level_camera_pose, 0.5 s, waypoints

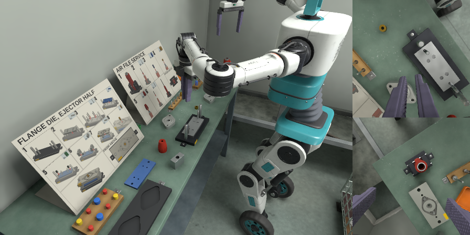R 307 428 1438, 0 100 0, -91 0 -41, 128. L 42 567 921, 0 100 0, 57 0 -82, 15. Base. Camera 706, 0 59 80, 100 1 0
R577607609500600500409500459128 L510642480500600500557500418015 B500500500

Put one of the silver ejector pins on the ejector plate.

L501644497500600500504500400015
